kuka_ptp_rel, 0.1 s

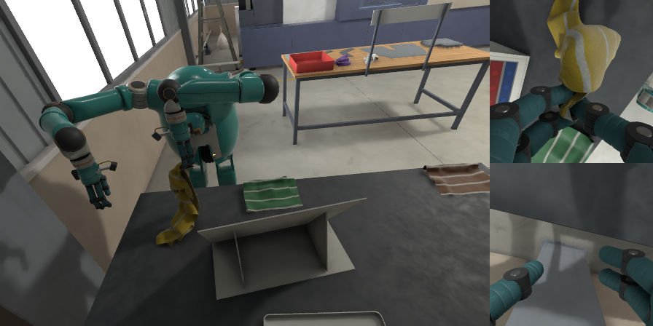R joints 90 66 -68 91 96 -92 27, 512 -259 166, 3 1 -100, 95 30 3, 50, tips 0 -34 145, 12 33 146, -12 33 146. L joints 107 42 -67 97 -86 97 -77, 461 32 247, 19 1 -98, -89 -42 -17, 0, tips 0 8 144, 12 -7 146, -12 -1 145. Torso joints 479. Base. Camera 1106 248 720, -79 -3 -61, 3 100 -9

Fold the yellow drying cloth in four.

R: PTP_REL {A1 -0.10, A2 0.28, A3 0.37, A4 -0.05, A5 0.73, A6 0.03, A7 0.24}
R: GRIP(55.8)
R: SET_thumb({thumb_x 0.0, thumb_y -2.4, thumb_z 0.0})
R: SET_index({index_x 0.0, index_y 2.8, index_z 0.0})
R: SET_middle({middle_x 0.0, middle_y 3.3, middle_z 0.0})
L: PTP_REL {A1 0.40, A2 -0.05, A3 0.10, A4 -0.12, A5 0.11, A6 0.23, A7 1.59}
